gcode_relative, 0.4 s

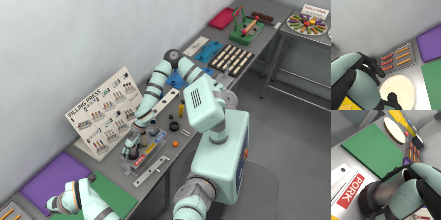R 431 41 119, 2 2 -100, 36 93 3, 61, tips 12 2 104, 20 76 106, 5 76 106. L 452 440 334, 0 0 -100, -97 -26 0, 21, tips 14 -16 90, 14 -62 92, 5 -37 63. Base. Camera 34 626 1181, 25 -62 -75, -93 -37 0

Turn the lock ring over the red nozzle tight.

T1 G91 G1 X0.1 Y-0.5 Z-0.7 A-0.3 B0.2 C2.0 S55.4
T1 M100 (thumb) 0.7 5.4 0.0
T1 M100 (index) 0.0 4.2 -1.1
T1 M100 (middle) 0.0 -5.0 0.0
T2 G91 G1 X0.0 Y0.0 Z0.0 A0.0 B0.0 C0.0 S20.6
